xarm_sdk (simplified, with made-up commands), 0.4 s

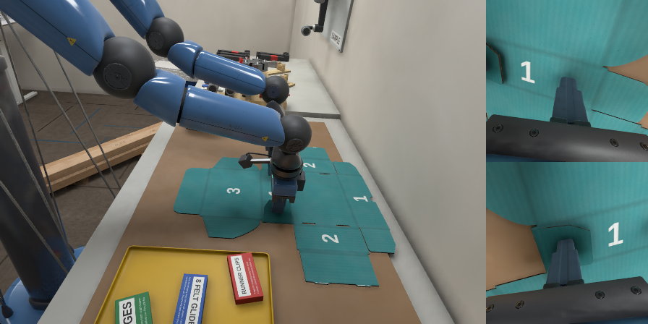R 625 -113 29, 0 18 -98, 0 98 18, 0. L 622 34 37, 7 -23 -97, 1 97 -23, 0. Base. Camera 531 -687 512, 0 85 -53, 100 3 5
right.set_servo_cartesian([625.5, -113.1, 28.9, 169.8, -0.1, 179.8])
right.set_gripper_position(0)
left.set_servo_cartesian([621.7, 34.0, 36.6, -166.4, 4.1, -179.8])
left.set_gripper_position(0)
base.move(0.0, 0.0, 0.0)

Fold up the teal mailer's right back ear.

right.set_servo_cartesian([627.3, -113.2, 17.7, 170.3, 0.0, 179.8])
right.set_gripper_position(11)
left.set_servo_cartesian([626.1, 113.8, 43.3, -174.8, 1.7, -180.2])
left.set_gripper_position(4)
base.move(0.2, 0.2, 0.0)
